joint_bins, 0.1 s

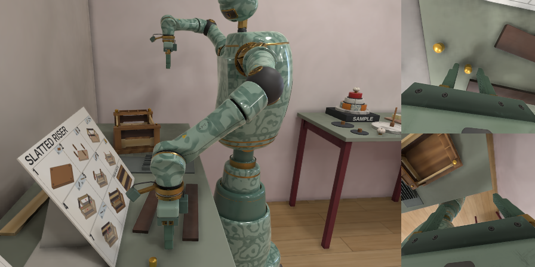R joints 166 63 -147 119 -96 106 -172, 361 -343 372, 0 -1 -100, -1 -100 1, 110. L joints 62 81 -93 73 114 -64 4, 343 617 23, -1 0 -100, -5 -100 0, 42. Torso joints 379. Base. Camera 336 1198 485, -10 -95 -31, -99 9 4

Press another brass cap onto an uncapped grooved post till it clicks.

128 128 128 128 128 128 128 255 128 128 128 128 128 128 128 98 128 128 128 128
